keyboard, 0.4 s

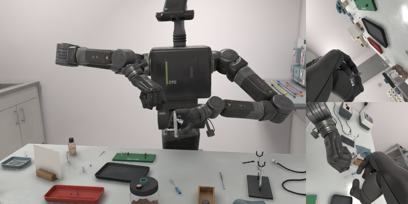R -8 276 973, 3 100 -5, 83 -6 -55, 5, tips 18 33 106, 18 62 108, 6 43 74, -10 40 66, -21 39 60. L 61 349 926, -36 14 -92, 92 -10 -38, 0, tips 18 -35 106, 19 -55 108, 7 -45 62, -11 -43 55, -23 -42 51. Base. Camera 502, -1 24 97, 100 4 0

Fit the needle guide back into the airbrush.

R> a68 f29 w38 q6 l1 L> r7 w2 k31 l17
